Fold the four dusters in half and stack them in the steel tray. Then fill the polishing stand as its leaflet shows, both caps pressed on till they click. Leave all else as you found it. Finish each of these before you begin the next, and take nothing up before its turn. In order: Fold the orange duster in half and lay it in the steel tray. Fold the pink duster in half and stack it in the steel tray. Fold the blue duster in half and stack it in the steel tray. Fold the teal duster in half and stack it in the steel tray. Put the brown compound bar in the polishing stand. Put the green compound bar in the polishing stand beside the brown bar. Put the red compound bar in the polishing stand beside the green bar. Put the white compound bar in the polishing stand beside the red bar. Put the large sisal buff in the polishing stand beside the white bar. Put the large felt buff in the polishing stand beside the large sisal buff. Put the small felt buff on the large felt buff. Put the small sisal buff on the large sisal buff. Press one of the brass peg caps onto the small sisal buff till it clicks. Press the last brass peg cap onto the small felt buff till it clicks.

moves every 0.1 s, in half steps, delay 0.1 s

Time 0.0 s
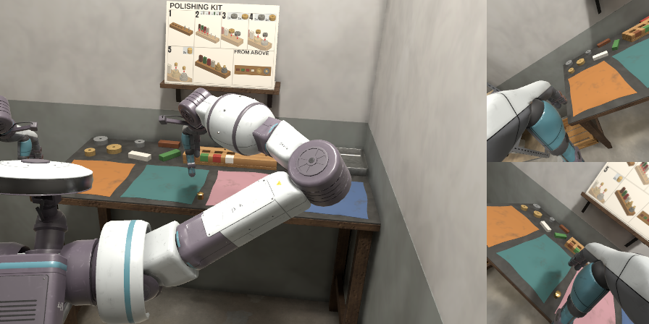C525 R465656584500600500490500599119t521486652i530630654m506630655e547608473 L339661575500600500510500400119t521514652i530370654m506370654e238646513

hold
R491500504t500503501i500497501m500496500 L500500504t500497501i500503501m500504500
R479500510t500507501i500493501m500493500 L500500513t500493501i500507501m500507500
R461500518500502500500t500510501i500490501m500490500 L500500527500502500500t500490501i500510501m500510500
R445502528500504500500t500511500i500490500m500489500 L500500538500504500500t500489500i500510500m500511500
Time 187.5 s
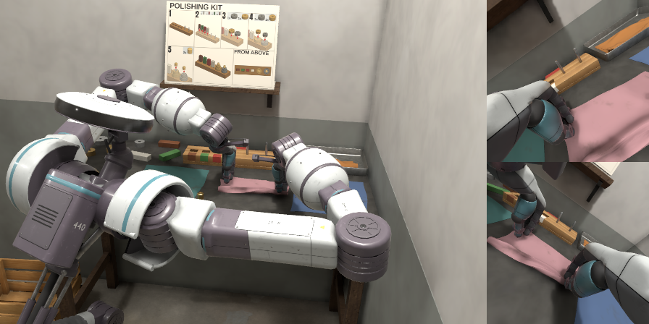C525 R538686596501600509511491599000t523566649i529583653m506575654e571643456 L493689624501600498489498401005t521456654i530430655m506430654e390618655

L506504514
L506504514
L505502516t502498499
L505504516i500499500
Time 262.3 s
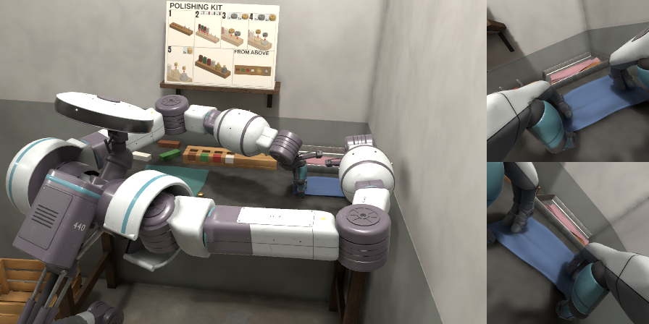C525 R604690599522598499510498599060t521517653i529601655m506593654e572641462 L558689604521598503490505401034t522470653i530418655m506413654e443633632

R500506496t500504500i500495500m500495500 L501504498500500500500t500496500i500505500
Rt500505500m500495500 Lt500496500i500505500m500505500
Rt500505500i500495500m500495500 L501504498500500500500t500495500i500506500m500505500
R501506498t500505500i500495500m500495500 L501504498502500501500t500495500i500506500m500505500
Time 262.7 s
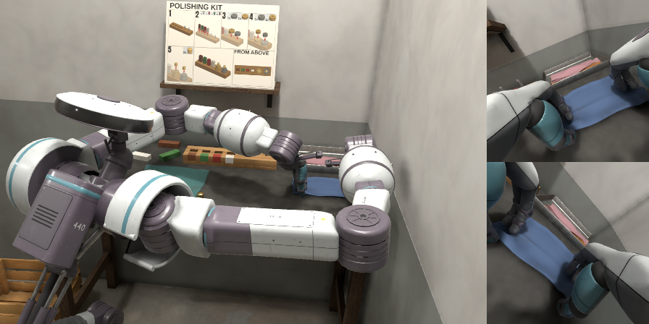C525 R604690598522598499510498599053t521520653i530599655m506586654e572641461 L558689604521598503490506401024t522465653i530424655m506416654e444633632

Rt500505500m500495500 Lt500495500i500506500m500505500
Rt500505500i500495500m500495500 L501504498501498498500t499495500i500506500m500505500
R499506497t500505500i500495500m500495500 Lt499495500i500506500m500505500
R500506496t500506500i500495500m500495500 L501506498500500500500t500495500i500506500m500501500
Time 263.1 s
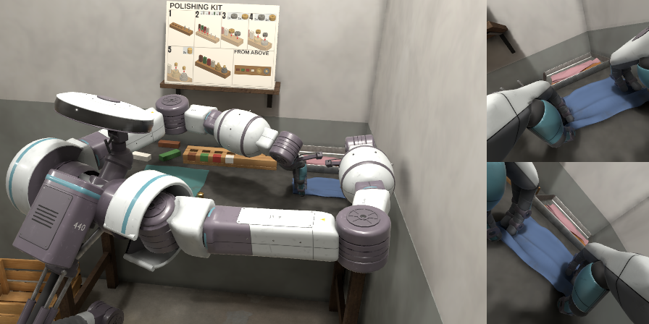C525 R604689598522598499510498599044t521524654i529597655m506580655e572641461 L558689604521598505490507401013t522459653i530431655m506420655e444633632

R502506496499500502500t501506500i501494500m500495500 Lt500495500i500507499
R501506498t500506500m500495500 Lt500495500
R501506498500500500500t500506500i500494500m500495500 L503504499t500494500
Rt500506500i500494500m500495500 Lt500493499
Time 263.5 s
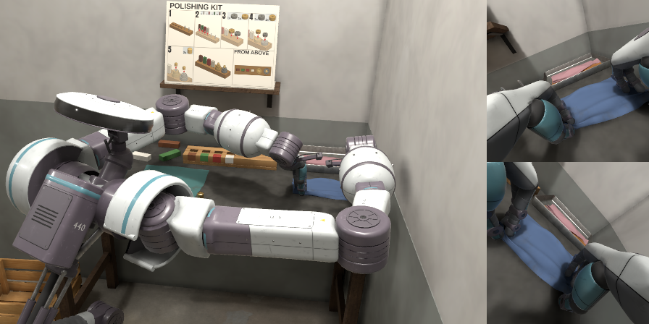C525 R604689598521598500511498599034t521530654i530594655m506575655e572641460 L558689604521598505490508401006t521455654i530437655m506421655e444633631

R499506497500500500500t500506500i500493500m500495500 Lt501492498i499506498m500502500
Rt500507500i500493500m500494500 Lt502484495i499512496m500506499
R501508498500498500500t501507499i500492499m500494499 Lt502477491i498517493m500509497
R501508498t501507499i500492499m500494499 Lt503475491i498518493
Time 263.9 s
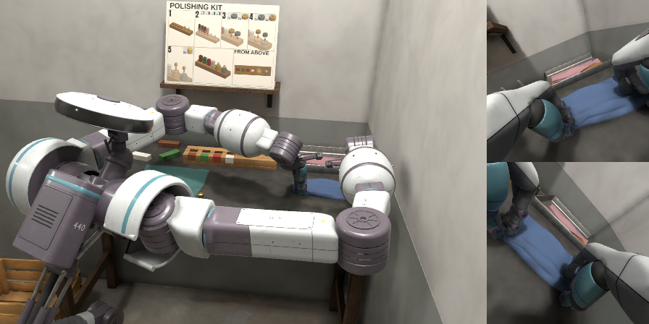C525 R604689597521598500511497599022t521536654i530589655m506568655e572641460 L558689604521598505490508401004t521454654i530436655m506422655e444633631

R499506497500500500500t500506499i500491499m500495500 Lt503476491
R501506498m500496501
Rt500504500i500494500m500497500
R501506498t500504501i500494500 L500504500
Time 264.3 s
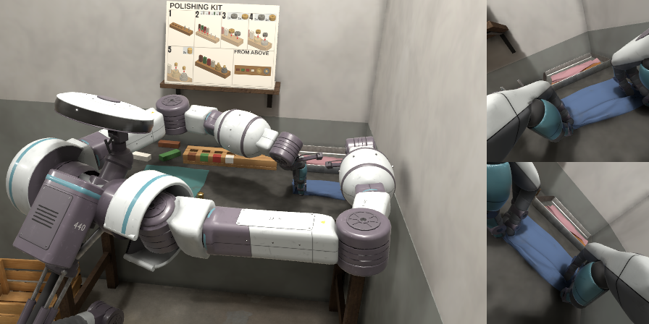C525 R604689597522598501510496599009t521543653i529582655m506562655e572642459 L558689604521598505490507401000t519452654i527435655m506428652e444633631

Rt500504500i500493499
Rt500505500i500491499
Rt500506499i500492499
Rt500505500i500493500
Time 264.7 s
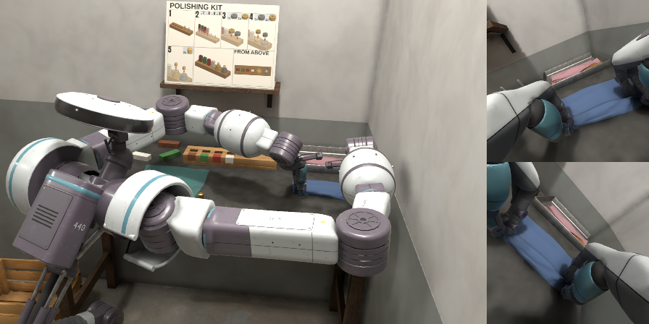C525 R604689597522598502510496599001t521547653i529578655m506560654e572642459 L558689604521598505490507401000t519452654i527435655m506428652e444633632

Rt500505500i501492499
Rt500506500i501490499
Ri500489498
Ri500490499
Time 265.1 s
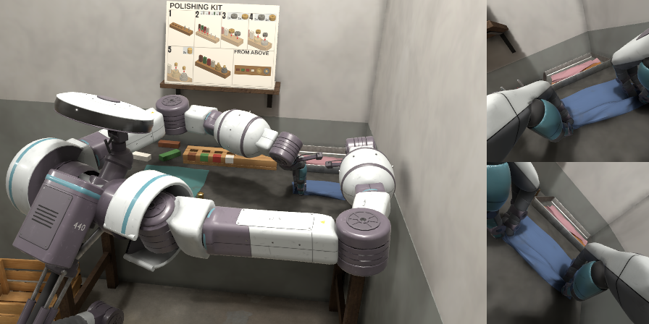C525 R604689597522598502510496599000t521551654i530574656m506561655e572642459 L558689604521598505490507401000t519452654i527435655m506428652e444633632

hold
Rt501511496i500490496m500497498
Rt502519493i499485494m501494497
Rt503525490i499481492m501493496
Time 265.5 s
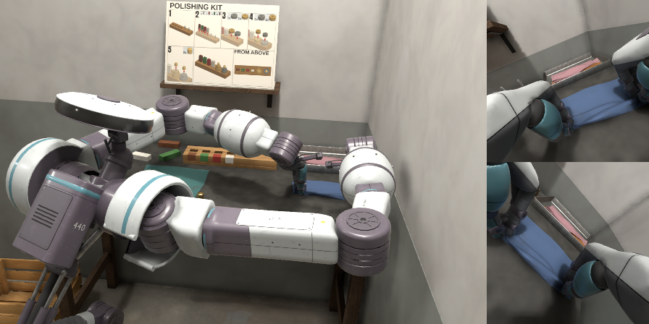C525 R604689597522598502510496599000t521552654i530570657m506561654e572642459 L558689604521598505490507401000t519452654i527435655m506428652e444633632

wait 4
R499508497
R499506497
hold
R498504499 L501502498
hold
hold
R501506498 L502502501
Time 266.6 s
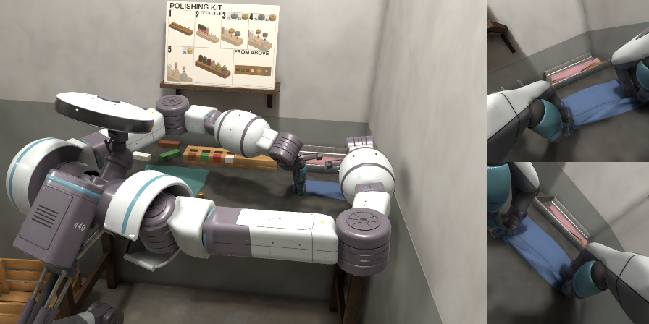C525 R604689597522598501510497599000t522555653i531571656m506559653e571641459 L558689604521598505490507401000t519452654i527435655m506428652e444633631

R501504498
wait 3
R500500500 L500498500
R502496501 L500494500
R501488503t501520493i498482494m500495498 L500486500t505479493i502517494m500501500
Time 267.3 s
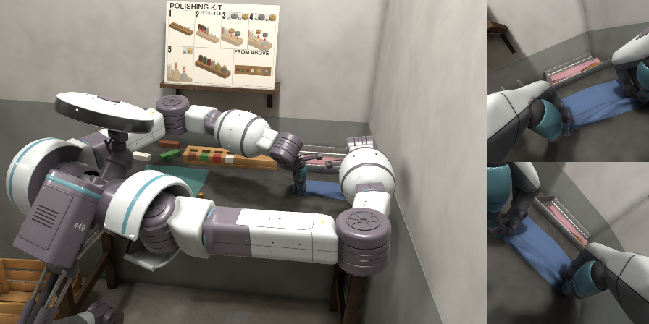C525 R604689597521598501510497599000t522555653i532571656m506559653e571641459 L558689604521598505490507401000t519452654i527435655m506429652e444633631

R501480503t501513495i498486495m500497499 L502480501t504486496i502513496m500499501
R499474502502500501500t500511497i498488496m500498500 L501476503t503488496i501511496m500498501
R500472504t500511496 L499474502503500499500
R500472504 L499472502
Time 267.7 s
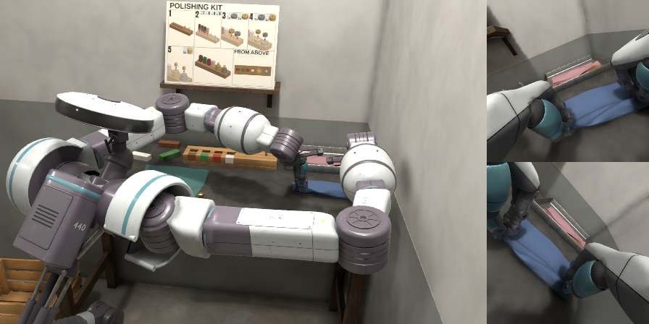C525 R604685597521598501510496599000t522554654i531571656m506559654e572640459 L558685604521598505490507401000t520452654i530436655m506428653e444631631

R499472506 L501472503e497478496
R501472507503500499500 L500472504
R501472507 L500472504
R502472505 L499474506
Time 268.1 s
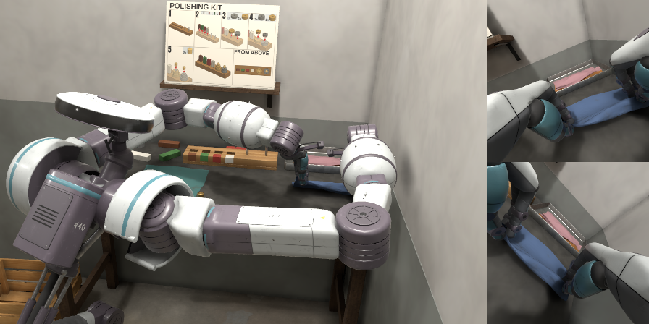C525 R604679599521598502510495599000t521554654i531571656m506559654e572638461 L558679605522597506490508401001t520452653i530436655m506427653e443627631

R501472507502498501500 L501474507503498499500
R500474509504498500500 L500472509
R502474510 L501472507
R502472510503500499500 L502472510501500498500
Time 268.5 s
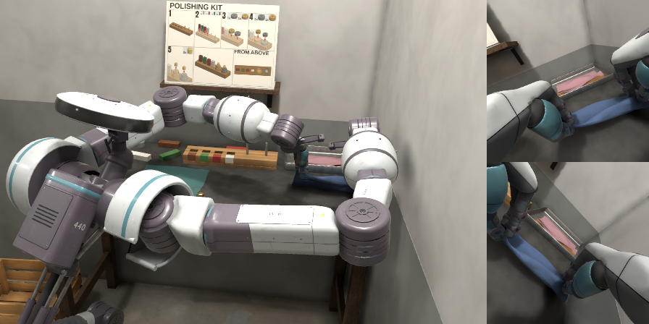C525 R604673601521598505509493599000t521554654i531571656m506559654e572637462 L558673606522597507491509401001t520452653i530436655m506427653e443625630

R501472512503500499500 L501472512
R501474512503500499500 L500474513503500499500e494480499
R501476512503500499500 L501474512e495478497
R501476512504500500500 L501474512
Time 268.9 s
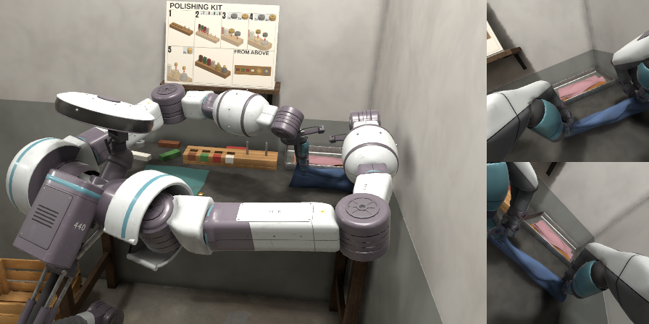C525 R604667603522597506509491599000t521554654i531570656m506559654e572635464 L559667609523597508491510401001t520452654i530436655m506427653e442622630

R501474512 L500476513501500498500
R500476513503498499500 L500478513
R502476514503498499500 L502478514503498499500
R502478514504500500500 L502478514504498500500
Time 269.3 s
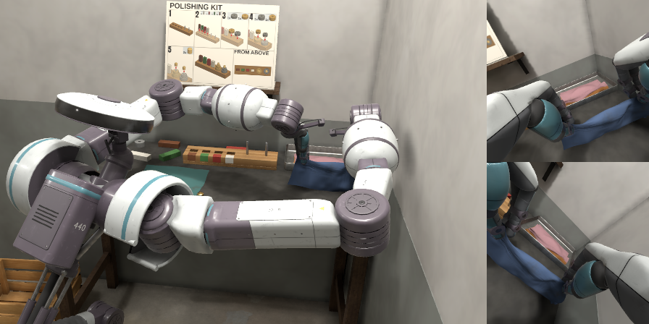C525 R604662606522597509509489599000t521554654i531570656m506559654e572633466 L559662612523597509491511401001t520452654i530436655m506427653e440619631

R501480516504500500500 L503478513505500498500
R500482518504498500500e503502513 L503478515
R502480519504498500500 L502480519504498500500
R503482520504500500500 L502482521504498500500
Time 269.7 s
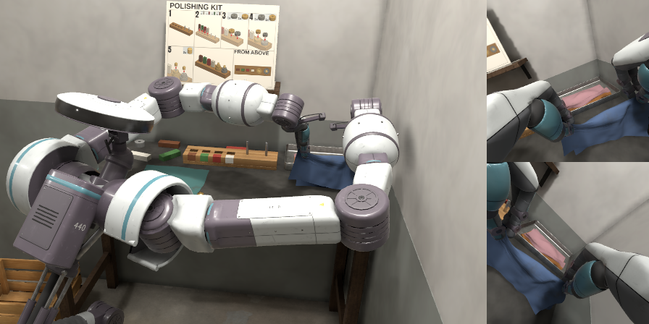C525 R605657609522597512508486599000t521554654i531570656m506559654e572632469 L559657615524596512492514401001t520452654i530436655m506427653e440617630

R502482521505500498500 L503482520504500500500
R500484522 L501482521505500498500e494484499
R502484523503498499500 L501482521
R502484521504498500500 L501484521503498499500
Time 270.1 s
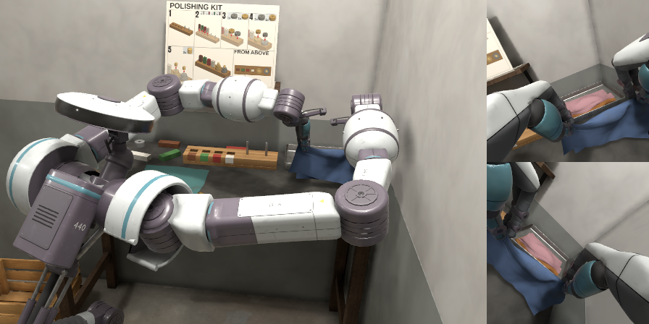C525 R605653614522596515508483598000t521554654i531570656m506559654e573630472 L560653620524596516493518402001t520452654i530436655m506427653e439614630

R502488519 L501490521503498499500
R503492513503500499500 L503492515
R502494510503500499500 L502494510503500499500
R500496504 L500496504
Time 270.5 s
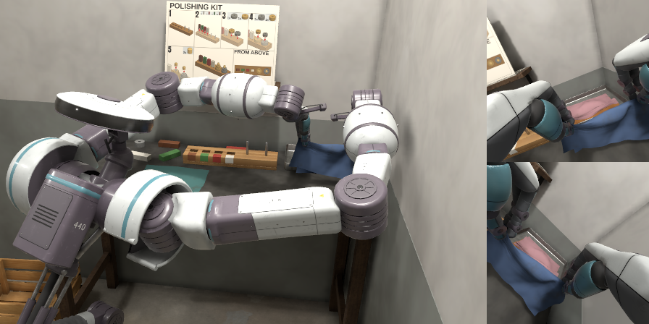C525 R606650618522596517507481598000t521554654i531570656m506559654e573629475 L560650624524595517494519402001t520452654i530436655m506427653e438613630

hold
hold
hold
hold
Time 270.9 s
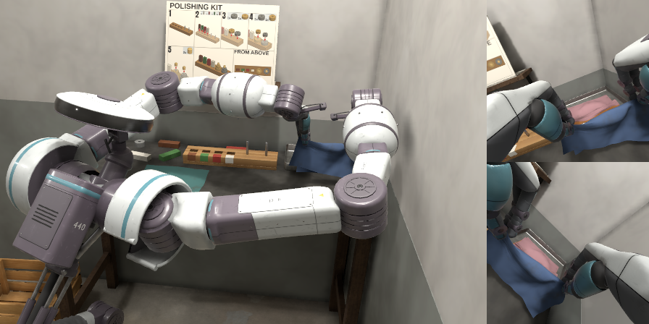C525 R606650619522596518507480598000t521554654i531570656m506559654e573629475 L560650624525595518494520402001t520452654i530436655m506427653e438613630

hold
hold
hold
hold
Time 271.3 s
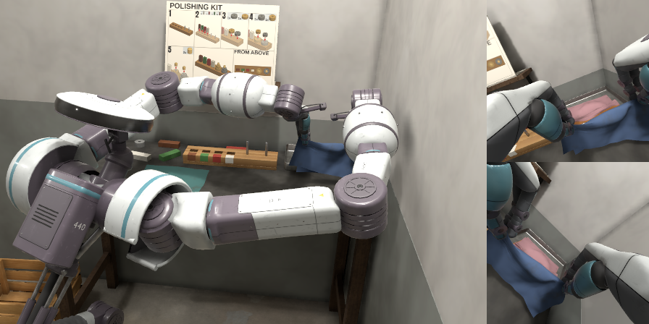C525 R606650619522596518507480598000t521554654i531570656m506559654e573629475 L560650624525595518494520402001t520452654i530436655m506427653e438613630

R501496507 L501496507
R502494514503500499500 L502494514502500501500
R502490523504500500500 L502490521503500499500
R505486530504498500500 L503486529504498500500
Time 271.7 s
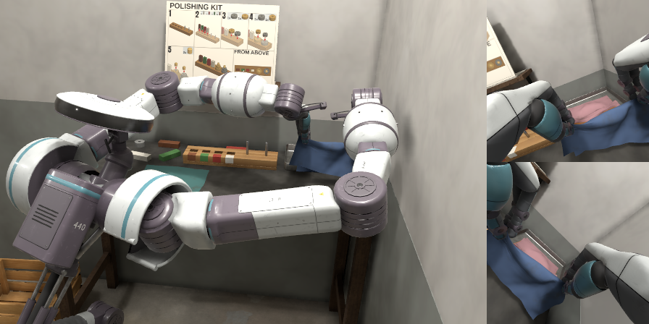C525 R606649620522596519506479598000t521554654i531570656m506559654e573628477 L560649626524595519494521402001t520452654i530436655m506427653e438612630

R506482537507498499500 L504484536505498498500e496488498
R503482542508500497500 L505484539505498498500
R505484543508500497500 L504484540506498496500
R504484545507498499500 L503484542508500497500
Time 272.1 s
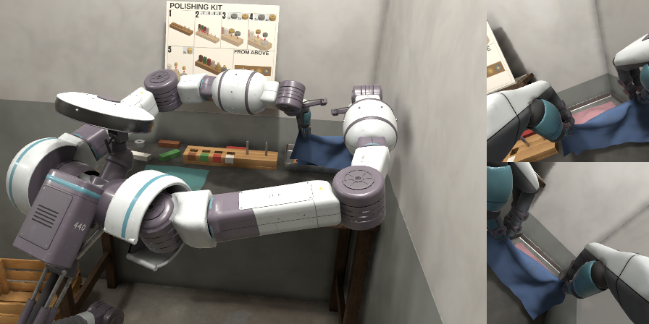C525 R607646628523595523506475597000t521554654i531570656m506559654e573626482 L561646633525594522495524403001t520452654i530436655m506427653e437611630

R506488546509498500500e501500534 L505490543507500499500
R506494546510498498500e501506532 L507494544505498498500
R507500544508498497500t501513496i499488496 L508498542505498498500
R507500544508498497500t501512496 L505498543507498499500e496500503
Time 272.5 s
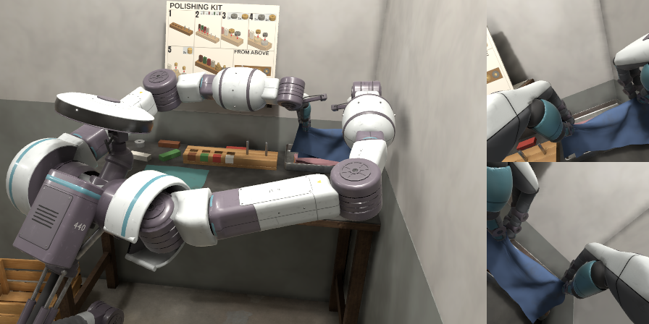C525 R608643638523593529504469595000t521554654i531570656m506559654e573626490 L563643643525593527496529404001t520452654i530436655m506427653e436611631

R503500547510498498500 L505500543507500499500e496498503
R506500546510500498500 L504500545505500498500
R506502546508500497500t501513495m501498498 L506502546505498498500e500522509
R508504547508498497500t501512496 L506502546505498498500e503536513
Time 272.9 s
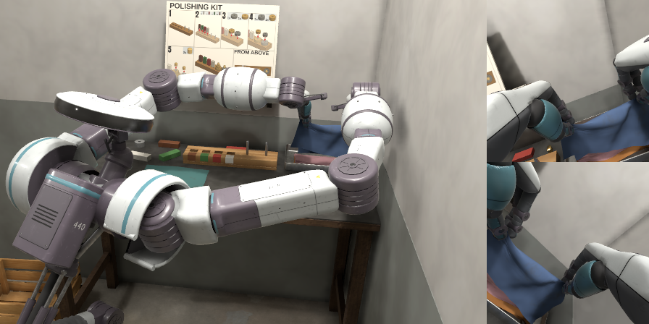C525 R609643648524591535503464593000t521554654i531570656m506559654e573626497 L564643652526592531497533406001t520452654i530436655m506427653e435611631

R507504548510498498500 L506504546505498498500t503487496e502528510
R507502548510498498500i499489496m500498499 L506502546507498499500t503485495i499513495m500501499e498510504
R504500545508498497500 L505500543507500499500t503486496i499511496m500501500
R505500543508498497500 L506502541505500498500t503487496
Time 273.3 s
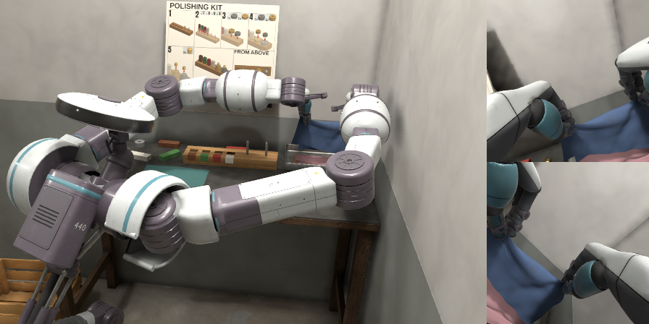C525 R611644659524588540501458591000t521554654i531570656m506559654e572627505 L565644663526590535499537407000t520452654i530436655m506427653e436616633

R507506544508498497500 L505506543505498498500t503488496m500499500
R507512544510500498500 L506510541i500511496
R507516544510500498500 L507514539504500500500
R506520541508498497500t501513496i499488496 L506518537505500498500
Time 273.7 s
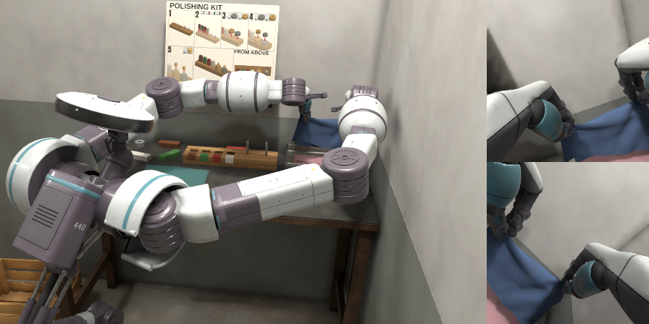C525 R612645669525585546499453588000t521554654i531570656m506559654e571629513 L567645672526589538500539408001t520452654i529436655m506427653e437619633

R506520537507498499500t501512496 L504520531
R504520531507498499500 L503522529
R504516522 L504516522503498499500e505524503
R502512517503500499500 L502510514e504526505
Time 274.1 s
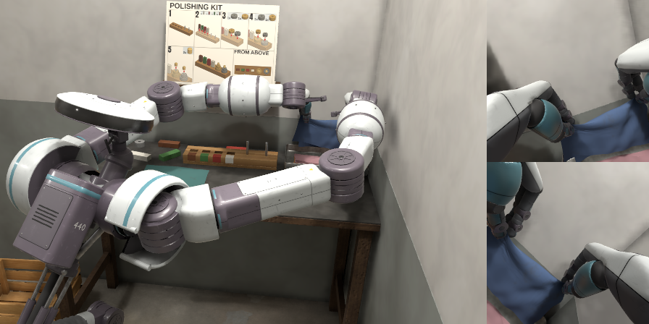C525 R614649677525583551497448586000t521554654i531570656m506559654e570632520 L568649679526588540500541409001t520453654i530436655m506426653e437622634

L502506505t502487496i499511496m500501500
Li499510496
R500496500503500499500
hold
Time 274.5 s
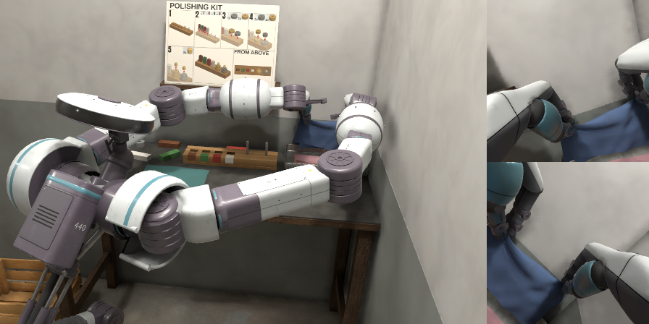C525 R614650679525582551497447585000t521554654i531570656m506559654e570634522 L568651681526587541501542409001t520453653i530436655m506427653e438626635

R500502500
R500502500
hold
hold
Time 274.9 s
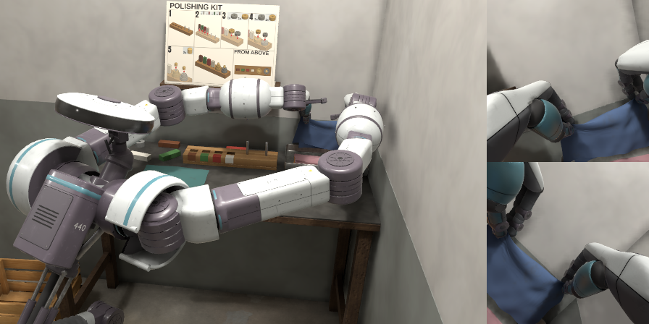C525 R614650679525581552497447585000t521554654i531570656m506559654e570634522 L568651681526587541501542409000t520452653i530435655m506427653e438626635

hold
hold
hold
hold
